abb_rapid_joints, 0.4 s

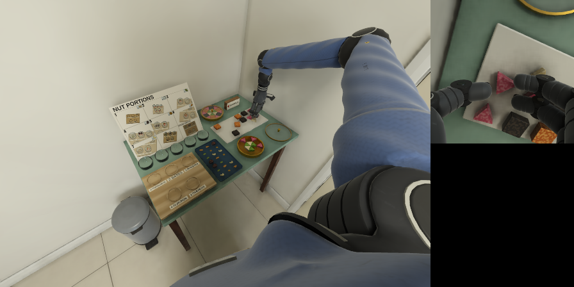R joints 98 58 -124 67 -66 13 -16, 799 -726 833, 0 0 -100, -46 89 0, 26, tips 0 -25 158, 15 24 160, -15 24 160. Torso joints 722. Base. Camera 126 -47 1536, 59 -32 -74, -47 -88 0
MoveAbsJ [98.2,58.1,-124.0,67.5,-66.1,13.4,-16.1], vmax, fine, tool0;
g_MoveTo 26.3;
Set_thumb [0.0,-25.2,158.5];
Set_index [15.2,23.6,160.2];
Set_middle [-15.2,23.5,160.0];
Set_torso [722.0];
Set_base [0.0,0.0,0.0];

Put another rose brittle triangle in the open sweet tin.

MoveAbsJ [96.8,57.7,-123.6,66.8,-65.3,13.5,-15.6], vmax, fine, tool0;
g_MoveTo 12.9;
Set_thumb [0.0,-19.2,158.5];
Set_index [15.2,15.9,160.2];
Set_middle [-15.2,15.8,160.0];
